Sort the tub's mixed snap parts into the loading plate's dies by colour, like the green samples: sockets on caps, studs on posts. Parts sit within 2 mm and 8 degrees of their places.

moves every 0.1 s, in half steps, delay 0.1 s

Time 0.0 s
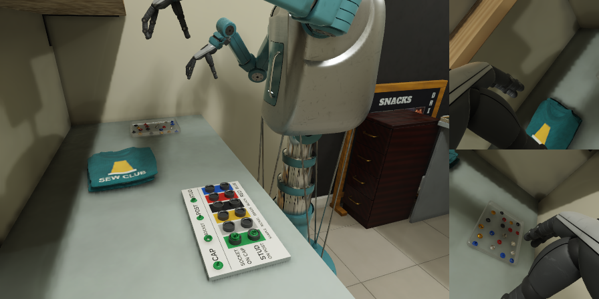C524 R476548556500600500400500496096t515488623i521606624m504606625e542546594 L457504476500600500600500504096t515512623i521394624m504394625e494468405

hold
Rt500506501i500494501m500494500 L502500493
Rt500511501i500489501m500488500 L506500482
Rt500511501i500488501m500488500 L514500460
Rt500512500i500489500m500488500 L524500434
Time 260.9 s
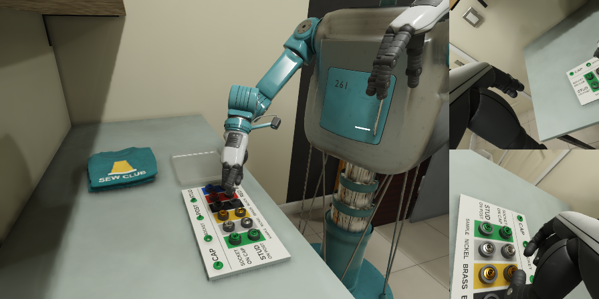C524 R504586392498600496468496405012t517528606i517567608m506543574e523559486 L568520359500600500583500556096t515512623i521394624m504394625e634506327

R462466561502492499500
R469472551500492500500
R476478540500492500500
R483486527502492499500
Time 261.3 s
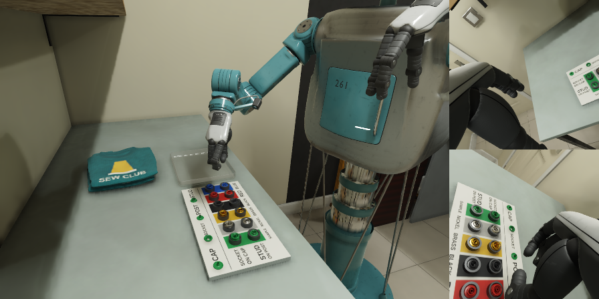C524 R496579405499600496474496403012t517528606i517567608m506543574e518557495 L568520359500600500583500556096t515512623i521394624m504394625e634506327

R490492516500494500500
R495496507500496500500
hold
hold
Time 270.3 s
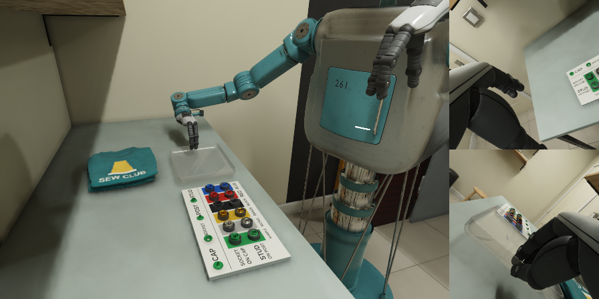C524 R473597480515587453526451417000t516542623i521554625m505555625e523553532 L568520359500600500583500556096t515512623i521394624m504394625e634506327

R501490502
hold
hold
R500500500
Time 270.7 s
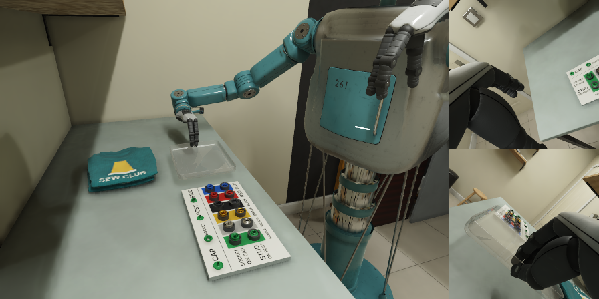C524 R473596480515587453525451417000t516542623i521554625m505555625e523553533 L568520359500600500583500556096t515512623i521394624m504394625e634506327

R500500500497502500500
R505500506497510500500
R511500517499520498500
R520498535500526500500e557506567
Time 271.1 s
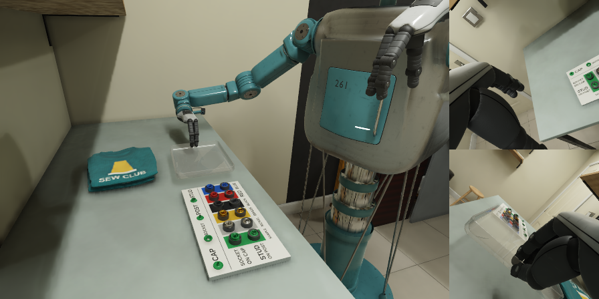C524 R474596481512587451519450416000t516542623i521554625m505555625e527554537 L568520359500600500583500556096t515512623i521394624m504394625e634506327

R528498552500528500500
R535498569497530500500
R539498584497532500500
R539500594499534498500
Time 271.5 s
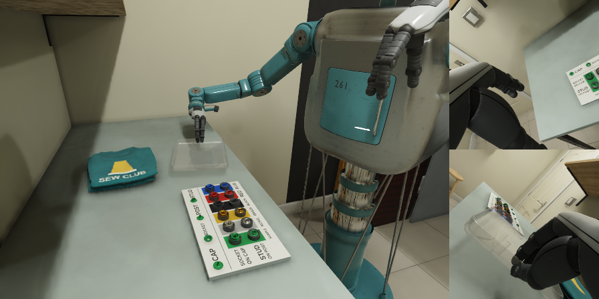C524 R480596495500587450501450413000t516542623i521554625m505555625e544554553 L568520359500600500583500556096t515512623i521394624m504394625e634507327

R535502598500534500500
R522502601500534500500
R507502602499534498500
R493500600499536498500
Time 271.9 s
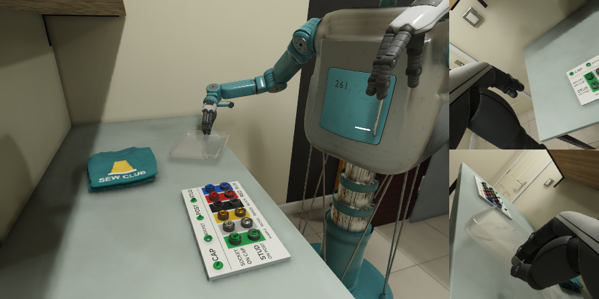C524 R484596516488587452479450416000t516542623i521554625m505555625e560553561 L568520359500600500583500556096t515512623i521394624m504394625e634507327

R482500599500538500500e530492512
R467500593500538500500e512492508
R453500586498536501500e494494502
R439500577498536501500
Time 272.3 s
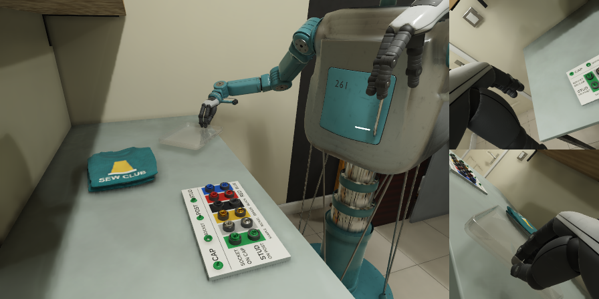C524 R477596536476587456457450425000t516542623i521554625m505555625e563551562 L568520359500600500583500556096t515512623i521394624m504394625e634507327

R428500567500538500500
R422500560500538500500
R420500554500536500500
R423500544500536500500
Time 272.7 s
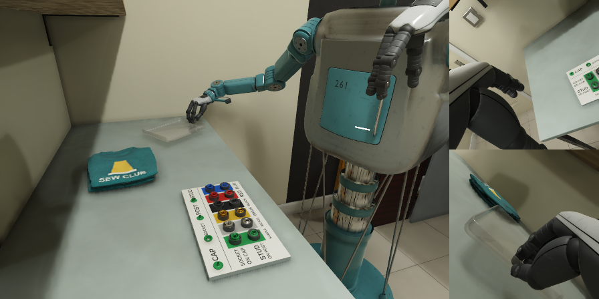C524 R461596549465587464439450439000t516542623i521554625m505555625e554551560 L568520359500600500583500556096t515512623i521394624m504394625e634506327

R428502535500536500500
R442512523501534502500
R458522515501532502500e494510489
R477528506500530500500
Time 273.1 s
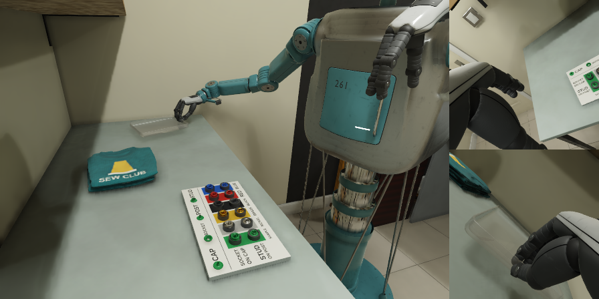C524 R448599555458587474426450456000t516542623i521554625m505555625e549552557 L568520359500600500583500556096t515512623i521394624m504394625e634506327

R490528500500530500500
R500520497501528502500
R503512498501524502500
R502504499501514502500
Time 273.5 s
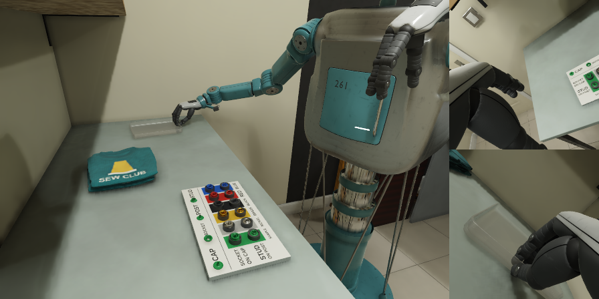C524 R447603556453587483418450471000t515542623i521554625m505555625e555555557 L568520359500600500583500556096t515512623i521394624m504394625e634506327

hold
R500500500498502501500
Rt506529485m500487493
hold
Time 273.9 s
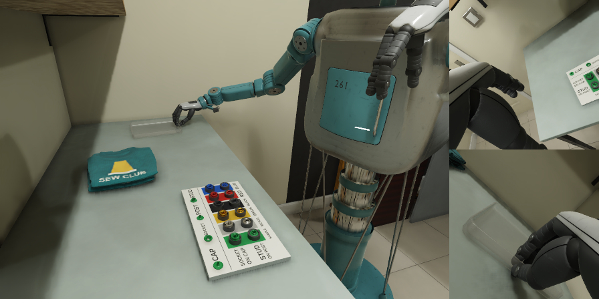C524 R447603556453587484418450473000t515542623i521554625m504555625e556555557 L568520359500600500583500556096t515512623i521394624m504394625e634507327

Rt504522490i498482492m500490495
R500500500500500500500t501508497i499494497m501496498
R499498498t499500500i498501500m501501500
Rt499500500i497502500m501502500
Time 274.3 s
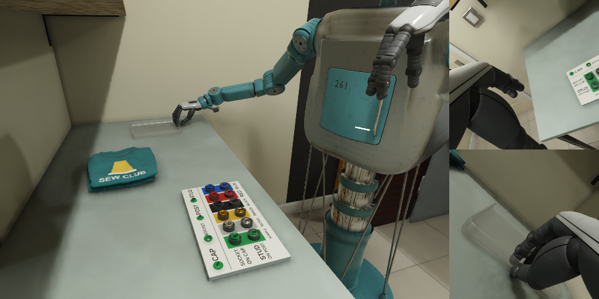C524 R447603556453587484417450473000t515540624i522555625m505556625e556555558 L568520359500600500583500556096t515512623i521394624m504394625e634507327

Rt500499500i499501500m500502500
Rt500498499i500502499m500502499
R500496500t500494500i500505500m500505500
R500486500t500486500i500512500m500510500
